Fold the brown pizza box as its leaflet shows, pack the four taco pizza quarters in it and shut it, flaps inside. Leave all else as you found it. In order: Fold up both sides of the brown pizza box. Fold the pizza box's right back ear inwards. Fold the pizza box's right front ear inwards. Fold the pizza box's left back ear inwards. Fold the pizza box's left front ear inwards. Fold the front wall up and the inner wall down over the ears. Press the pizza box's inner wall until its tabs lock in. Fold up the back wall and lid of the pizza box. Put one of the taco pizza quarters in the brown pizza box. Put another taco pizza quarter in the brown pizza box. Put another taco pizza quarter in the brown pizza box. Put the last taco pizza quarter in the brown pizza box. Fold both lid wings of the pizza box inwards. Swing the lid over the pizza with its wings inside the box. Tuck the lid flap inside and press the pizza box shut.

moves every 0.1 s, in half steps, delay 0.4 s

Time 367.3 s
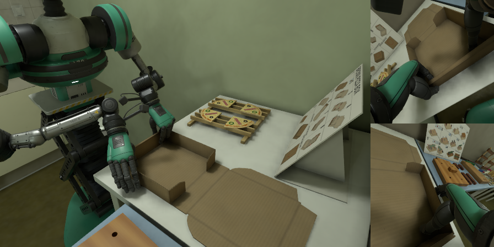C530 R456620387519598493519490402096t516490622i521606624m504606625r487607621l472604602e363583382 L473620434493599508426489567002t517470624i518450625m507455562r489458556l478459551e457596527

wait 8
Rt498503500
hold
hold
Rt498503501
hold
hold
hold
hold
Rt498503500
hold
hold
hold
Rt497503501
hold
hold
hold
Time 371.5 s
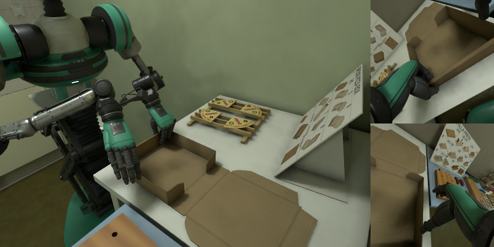C530 R455603378502600496545495411096t515488623i521606624m504606625r487607621l472604602e365573374 L474620433493599507426490567002t516470624i518451624m507454562r489458556l478459551e457596527

R486496475499480498500
R496498491
hold
Lt501484495i501508496
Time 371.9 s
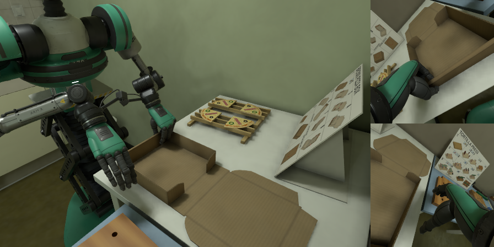C530 R451600369505600495567493426096t515488623i521606624m504606625r487607621l472604602e350567368 L474620433493599507426490567002t516470624i518451624m507454562r489458556l478459551e457596527

Ri500498501
Rt518509502i500505498m500503500
Rt548539497i502517492m500516497r499507498l499502499
Rt560569480i504531480m500530490r498516494l496504497
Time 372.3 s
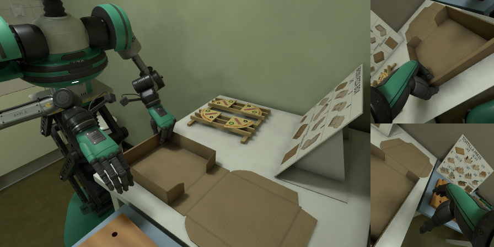C530 R449600366506600495573492433096t515488623i521606624m504606625r487607621l472604602e345565367 L474620433493599508426490567002t516470624i518451624m507454562r489458556l478459551e457596527

Rt539589460i505529479m501539481r496529484l492511492
Rt497583454i503518485m501527484r496526482l490517484
Rt478553469m501514489r497520484l492514486
Ri501505494m500507492l496507492
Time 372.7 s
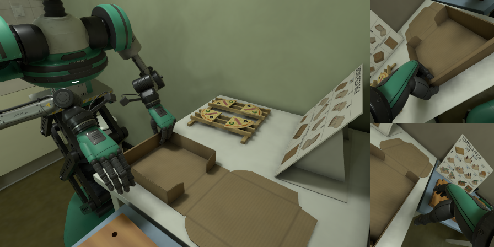C530 R449600366506600495573492432093t548507624i522616620m504616624r487611621l471605602e345565368 L473620433493599508426489567002t516470624i519451624m507454561r489458556l478459551e457596527

Rt489507497i501504495m500505495r499506495l498503496
R503504497500498500500 L499512503498500501500
R511518479497486497500t498501499 L497512503497500497500
R521534460495472493500r500501499 L495512504493500492500
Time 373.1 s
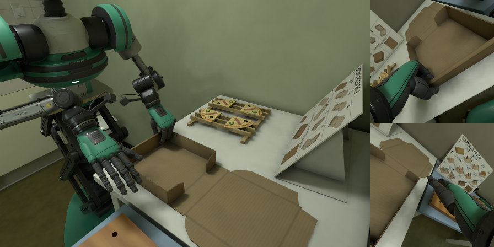C530 R449600366506600495573492432029t562600576i526639601m505649606r483641601l462619590e345565368 L473620433493599508426489567002t516470624i519451624m507454561r489458556l478459551e457596527

R526542451496466491500r500501498 L496512506490498491500
R526544451496464491500 L496512506490498491500
R526544450496464489500r500501498 L496514506491498488500
R528544449496464489500r500501498 L495514504489498489500
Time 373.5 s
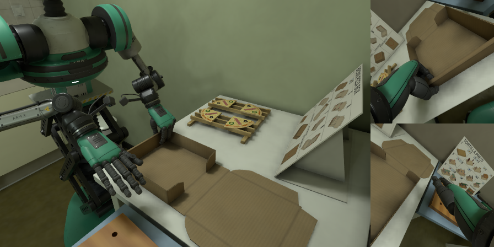C530 R451602363508599494578490438030t555604574i527643597m504653602r482645598l461619590e344565368 L473620433494600506426492567003t516470624i519451624m507454561r489458556l478459551e457596527

R528544449496466489500e515490494 L495514504490498491500
R528546451496466489500 L495514504490500491500
R536554454496470489500 L497514503493500492500
R546560463496474489500r500503497 L497514503496498495500
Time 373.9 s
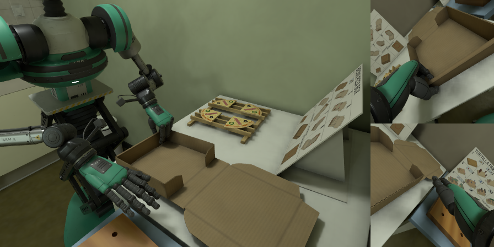C530 R456611352516599494591483461030t555604574i527643597m504653602r482644599l461619590e342564368 L473620433502600499426502567003t516470624i519451624m507454561r489458556l478459551e456595532

R554550479497482493500l499503497
R559534492498488494500r500503497
R563520502499492496500r500502497
R563510504499494498500l500502497
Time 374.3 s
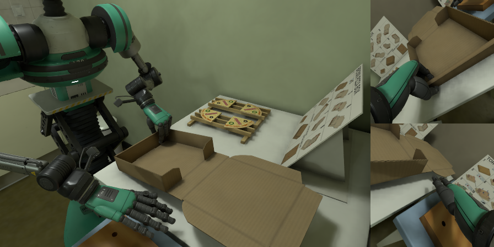C530 R464622343524597496596476485030t555604574i527643597m504653602r483643601l461619590e348564367 L473620434508599493426511566003t516470624i519451624m507454561r489458556l478459551e454594536

R563506504500496500500l500502497
R557506504498496501500r500501498l499503496 Lt503485496i500508497
R537504503r500501498l499502497
Rr500502497
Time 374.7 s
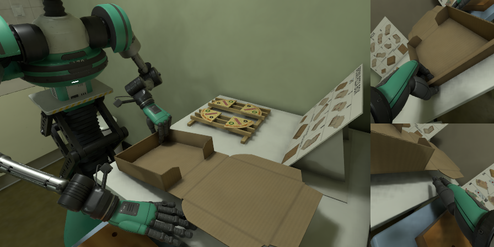C530 R476629342528596498596472493030t555604574i527643597m504653602r483645598l460622587e363568370 L473620434509599493426511566003t516470624i519451624m507454561r489458556l478459551e454594537

R502500499500500500500r500502497l500502498 L498514501500500500500
hold
Rl500502497
Rl500502497 L501514502501500502500
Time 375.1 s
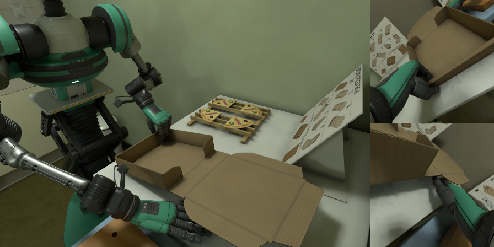C530 R486630342527596498596473496030t555604574i527643597m504653602r483643601l460622586e376569375 L473620434509599493426512566003t516470624i517450624m507454561r489458556l478459551e454594537

R505506496501500497500 L502512499510500509500
R509512495500498496500l500501498 L505508496518500519500
R509510495 L505500496519500521500
R507506497l499502497 L504492499515500516500
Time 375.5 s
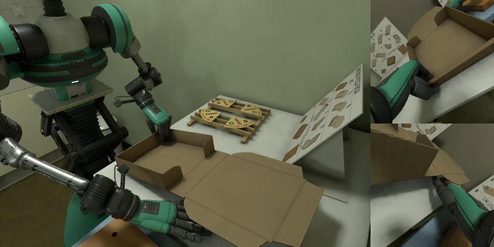C530 R486630342527596498596473496030t555604574i527643597m504653602r483642601l460623586e377568375 L473620434509599492426512566003t516470624i517450624m507454561r489458556l478459551e454594537

L502492499507500508500
Lt501490497i500505498
Lt501492498i500504499
Lt500494499i500503499m500500501
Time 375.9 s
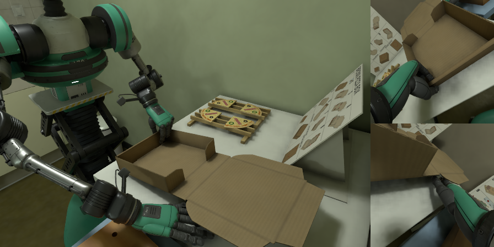C530 R487632341529596499596471497030t555604574i527643597m504653602r483642601l461622587e379570377 L473619433497600503426496567002t516469624i517450625m507455562r489458556l478459551e456596531

Ri499500500l500502498 Lm500501502r500500501l500500501
hold
R498498501 Lt501494498
Rl499502498 Lt501493498m500500501r500500501l501500501
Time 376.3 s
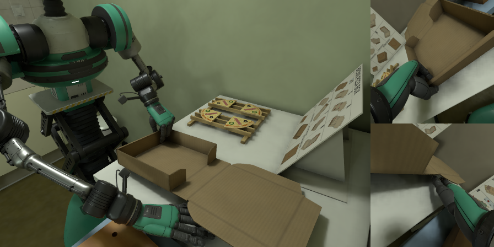C530 R488632341529596499596471497030t555604574i527643597m504653602r483642601l460622586e380569377 L473618433495600505426493566002t516469624i517448625m507455562r489458556l478459551e456596528

Lt501492498i501506498l501500500
R498500501 Lt501490497i501507497m500499500r500499499
Ri501501500 Lm500499499
Lt501489497i501508497l500500499
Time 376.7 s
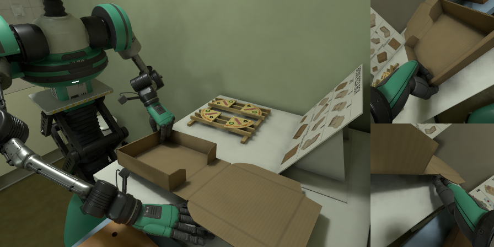C530 R487632341529596499596471497030t555604574i526643597m504653602r483642601l460624584e379569377 L473618433495600505426493566002t515469624i517448625m507456564r489458557l478459552e456596528

Lt501495499i501504499
Ri500499501 Lt500501500i500500501m500501501r500501501l500500501
L500498500i500499500l500500501
Ri500499502 Lt500502500i500499499
Ri500500499 L501474497503500503500t500502500i500499499
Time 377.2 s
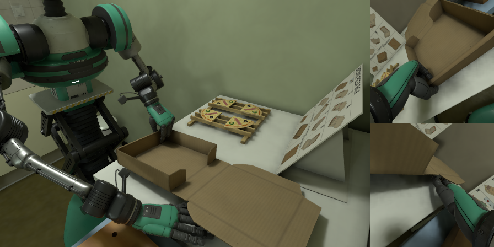C530 R487632341529596499596471497030t555604574i527644596m504653602r483642601l460624584e379570377 L473619433495600505426493566002t515469624i517449625m507455563r490457557l478459552e456596528

Ri500499500 L504434494508500510500t500502500i499497499
Rm500500499 L511418483508502510500t500508500i498485500m500501503r500500502l500500501e536492431
Ri500499500 L515432466503508503500t500513500i499481500m500502504l501502505
Ri500503496 L516458447494514496500t500516500i499478501m500502505r501503504
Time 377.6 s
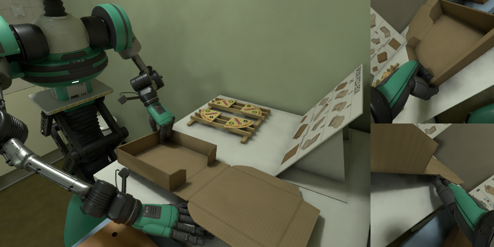C530 R487632341529596499596471497030t555604574i527643598m504653602r483642601l460624584e379570377 L473618433495600505426493566005t515471624i517448626m507455564r490458558l478459552e456596528

Rm499500500 L517484432485518489500t500517500i500480500m500502504r500503504l501501502
L518500423478522483500t500516500i500482500m499499505r500502504l500500502
Ri501504495 L519506420478524481500t500509500m499499504
Rm500500501 L516518430481520484500t500503500r500500502
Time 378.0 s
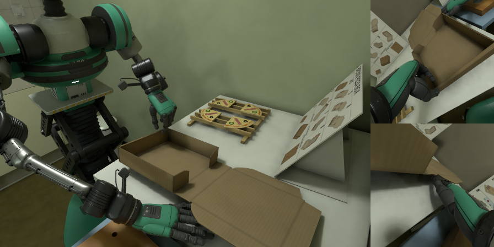C530 R487632341529596499596471497027t555604574i526639602m504653602r483642601l460624584e379570377 L475604430491599509428487568017t515479625i515436625m507457567r490458559l478459554e462595516

L514538446482514487500t500498500l501500502
Rm501500500 L508556465489510493500r500499501
Ri500499500m501501499 L503566486499504498500m500500501r500499501
Ri500503496 L501560497506502504500r500499501
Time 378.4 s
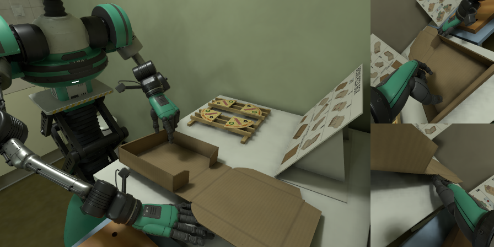C530 R487632341529596499596471497028t555604574i526640601m504653602r483642601l460624584e379570377 L479603413502600497439503579047t515497625i515413625m506457573r490461564l478460557e465593510

L502546499512500508500
Rm501501499 L501536497514500510500
Rt502500499m500501499 L501538497514500510500
Ri500504495m500501499 L500536500514500510500
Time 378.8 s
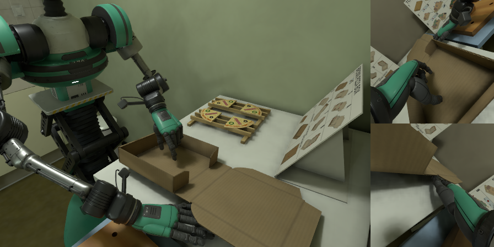C530 R487632341529596499596471497028t555604574i527640601m504653603r483642601l460624584e379570377 L482613405507599491445511583047t515496625i515411625m506457574r490460565l479460559e463594510

R505492502501498497500t503501498i500504494
R503494501t502501497i500503495
Rt501502497i500499500 L498518505i502500501
Rt502501496
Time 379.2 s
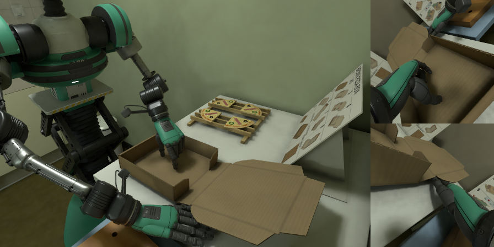C530 R487633341528596498596472497029t554603576i526640601m505655601r483642601l460624584e379570377 L482620404501600499445501584047t515496625i514411625m506457574r490460566l479460559e463594507

R510494498502496499500t499503496i500499500
R526490495501490497500t498503496i501505494 Li503500501
R529482498500486494500t496504496 Li503501501
R522470500501486491500t499502496 Li503504501
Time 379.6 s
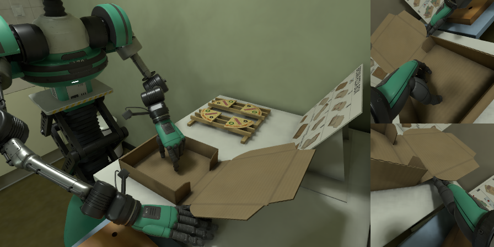C530 R487632341529596499596471497030t555603576i526641600m505655601r483642601l460624584e379570377 L482621404499600501445499583047t515495625i514411625m506457574r490460566l479460559e463594506

R506458498502488489500t503501496 L495516504503500503500t500492500i502512501m501500498r500500499l500500499
R492446495504486483500t503501496i500499500 L493516505500500500500t501483499i502521500m501500497r500500497l500500497
R483442496506484483500t501502496 L492516507493502494500t502476498i503528499
R480444499505482485500t500502496i500503496 L493516509485500489500t502481499i503523499m500500497r500500497
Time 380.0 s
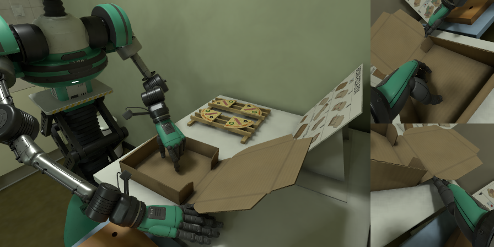C530 R491631341530595501595470504028t554604575i526640601m505655601r483642601l460624584e386568380 L482621404500600501445499583048t515495625i514407625m506457574r490460566l479460559e463594506

R480454503504482488500t502500497 L497512508477500483500t502501500i499491500m500500502r500500502l500500502
R481456505503482490500t502500498 L498512507471500481500t502514501i498479501r500500502l500500502
R476454509503484492500t503499499e464494479 L497510508474500482500t502520501
R462448519504484494500t501500499 L497514508481500488500t502521500i500492500r500500502l500500501
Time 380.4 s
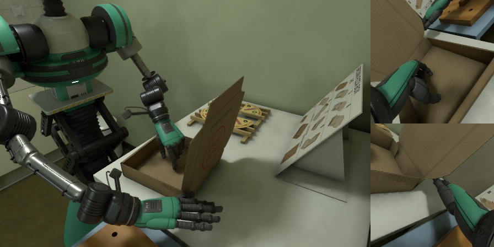C530 R490621341540592505591460513027t556605573i526638603m505655601r483642601l460624584e384567378 L482621404502600497445503584034t513489624i516424625m507457572r490460563l479460557e462594508

R447448531502484495500t502499500 L496518506489500493500t501522499
R435456542502484495500t502499500i500499500 L498520505t501522499
R429466549503484497500t503499501i501503496 Lt500521498
R427476551502486499500 Lt500521498
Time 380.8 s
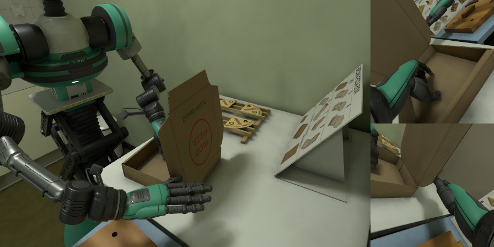C530 R486610342545588512585453524027t554606571i526641601m505655601r483642601l460624584e377567374 L482619405514597479447525581033t515483624i515413626m507457574r490460565l478460558e459596518

R430490552500486500500t503499501e419500494 Lt500520498
R434502551500488500500t505497502e425498499 Lt500520498
R469504525t505497502i500499500 Lt500519497
R527498481503504501500t505497503i500503496
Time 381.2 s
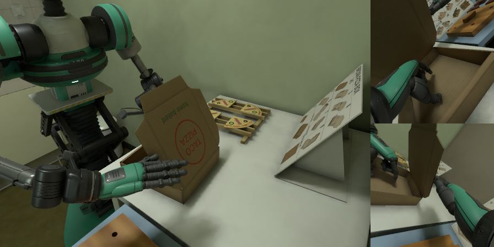C530 R472600351547586519580450533026t553606571i526639603m505655601r483642601l460624584e360569370 L481618405516595475448530580042t516491625i515411626m507457574r490460566l478460559e458596520

R571498451503512501500
R583506443501516502500t501498502m500500499 Lt502514497
R581516442496516501500t500499501 Lt503511498
R575528444496516501500t499500501 Lt503507498
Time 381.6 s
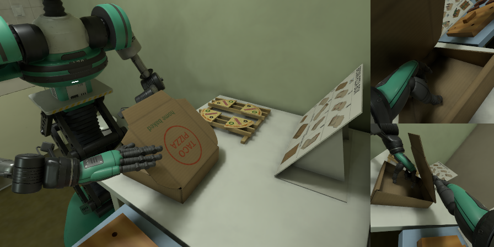C530 R460599360545587521578450539028t556604573i527640601m505655601r483642601l460624584e345569370 L481618405516595475448530580048t515497625i515411626m507457574r490460566l478460559e458596520

R568542448496520506500t501500500i500499500m500501498 Lt504503499
R560556454495524510500i500503496m500501498 Lt504500499
R543562462496528512500t499501499m500502497 Lt504498500
R526564467495530515500e528494511 Lt504497500
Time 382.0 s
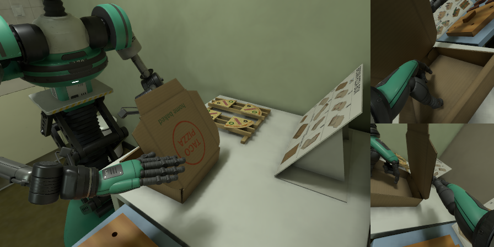C530 R475600349546587518581450530030t558602575i526641600m505653603r483642601l460624584e362569370 L481618405515596476448529580055t514504623i515411626m507457574r490460566l478460559e458596520

R501554463494528513500m500503497 Lt503496501
R475538456497522510500t499501500i500499500
R453520449498514505500i501503497m500503496 Lt503496501
R436502443498504501500m500502497
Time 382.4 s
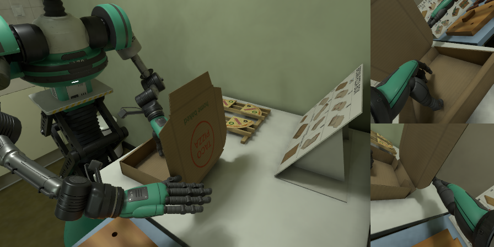C530 R487611340543590510588456517028t558603575i526640601m505651605r483642601l460624584e378567374 L481618405515596476448528580055t515504622i515411626m507457574r490460566l478460559e458596520

R443496451t498501500m500500499 Lt502497500
R473498474t501500500i500500499m500499501 Lt503497500
Rt500500499i500500499 Lt503497501
Rt501500500 Lt503497501
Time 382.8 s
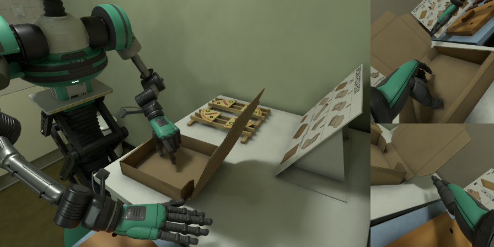C530 R482619331537593501593463503028t557603575i526639602m505654602r483642601l460624584e376567373 L481618406515596476448528581053t515502622i515411626m507457574r490460566l478460559e458596520

Rt499500500i500503496
L503524497496498495500t502497501
L503524497t502497500
R504506494 Lt503496500
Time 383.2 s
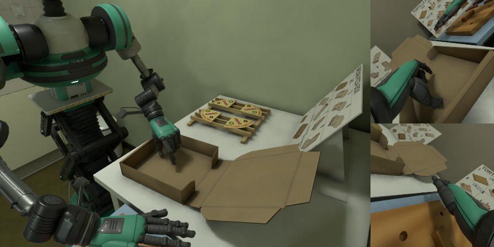C530 R474618325538593501593462504028t556604574i527640601m505653602r483643601l460624584e371567372 L481618406515596476448528581050t516499622i515411626m507457574r490460566l478460559e458596520

Rt501500500 Lt503496500
R505504496 Lt503496501
R503504497
Lt501499501
